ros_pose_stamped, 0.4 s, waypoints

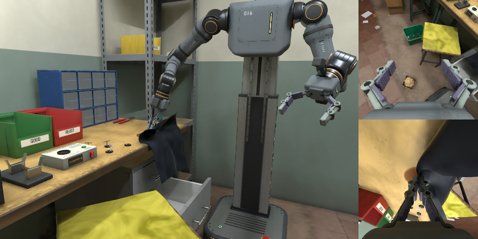R 324 -430 801, 20 -28 -94, 0 96 -29, 2. L 565 193 939, 64 -43 -64, -48 -87 10, 106. Camera 1300 172 1058, -89 -41 -19, -42 91 1
right_pose: {position: {x: 0.3245, y: -0.4299, z: 0.8008}, orientation: {x: -0.016, y: 0.984, z: -0.144, w: 0.100}}
right_gripper: {position: 0.0023}
left_pose: {position: {x: 0.5653, y: 0.1935, z: 0.9392}, orientation: {x: 0.883, y: -0.205, z: 0.395, w: 0.150}}
left_gripper: {position: 0.1060}

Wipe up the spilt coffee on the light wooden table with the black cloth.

right_pose: {position: {x: 0.3242, y: -0.4826, z: 0.7893}, orientation: {x: -0.019, y: 0.980, z: -0.172, w: 0.096}}
right_gripper: {position: 0.0046}
left_pose: {position: {x: 0.5653, y: 0.1933, z: 0.9392}, orientation: {x: 0.883, y: -0.205, z: 0.395, w: 0.150}}
